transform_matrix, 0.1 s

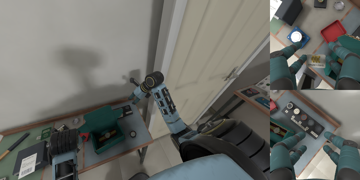R 482 -243 1050, 44 26 -86, 50 -87 0, 40, tips 19 -28 131, 19 28 131, -19 28 131, -19 -28 131. L 412 145 987, 37 23 -90, 50 -87 -2, 57, tips 19 36 131, 19 -37 131, -19 -27 134, -19 33 132. Base. Camera 123 -42 1520, 62 -36 -70, -51 -86 0
right matrix: 0.747 0.497 0.441 0.482 0.426 -0.868 0.257 -0.243 0.511 -0.005 -0.860 1.050; gripper: 0.040; thumb: 0.019 -0.028 0.131; index: 0.019 0.028 0.131; middle: -0.019 0.028 0.131; ring: -0.019 -0.028 0.131
left matrix: 0.785 0.497 0.369 0.412 0.439 -0.867 0.234 0.145 0.437 -0.022 -0.899 0.987; gripper: 0.057; thumb: 0.019 0.036 0.131; index: 0.019 -0.037 0.131; middle: -0.019 -0.027 0.134; ring: -0.019 0.033 0.132
base: 0.000 0.000 0.000

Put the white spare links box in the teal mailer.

left matrix: 0.885 0.234 0.402 0.406 0.208 -0.972 0.107 0.057 0.416 -0.011 -0.909 0.976; thumb: 0.019 0.037 0.131; middle: -0.019 -0.013 0.132; ring: -0.019 0.021 0.130
